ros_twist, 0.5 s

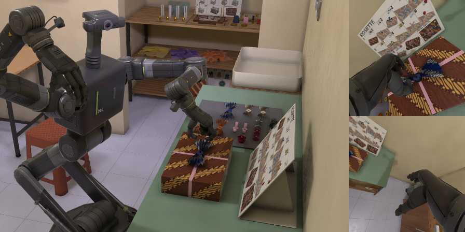R 353 -485 482, 0 0 -100, 100 0 0, 96, tips 15 -12 123, 21 106 124, 4 106 125, -13 107 122, -28 104 102. L 542 6 139, 0 0 -100, -97 -24 0, 18, tips 17 -24 106, 17 -69 108, 7 -43 74, -10 -41 65, -22 -39 59. Base. Camera 1149 -1321 977, -43 78 -45, 87 49 1

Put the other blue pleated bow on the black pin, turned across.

right_twist: {linear: {x: 0.000, y: 0.001, z: 0.000}, angular: {x: 0.00, y: 0.00, z: 0.00}}
right_gripper: {position: 0.096}
right_thumb: {thumb_x: 0.000, thumb_y: 0.000, thumb_z: 0.000}
right_index: {index_x: 0.000, index_y: 0.000, index_z: 0.000}
right_middle: {middle_x: 0.000, middle_y: 0.000, middle_z: 0.000}
right_ring: {ring_x: 0.000, ring_y: 0.000, ring_z: 0.000}
right_little: {little_x: 0.000, little_y: 0.000, little_z: 0.000}
left_twist: {linear: {x: -0.043, y: 0.237, z: 0.038}, angular: {x: 0.00, y: 0.00, z: 0.02}}
left_gripper: {position: 0.018}
left_thumb: {thumb_x: 0.000, thumb_y: 0.000, thumb_z: 0.000}
left_index: {index_x: 0.000, index_y: 0.000, index_z: 0.000}
left_middle: {middle_x: 0.000, middle_y: 0.000, middle_z: 0.000}
left_ring: {ring_x: 0.000, ring_y: 0.000, ring_z: 0.000}
left_little: {little_x: 0.000, little_y: 0.000, little_z: 0.000}
cmd_vel: {linear: {x: 0.000, y: 0.000}, angular: {z: 0.000}}
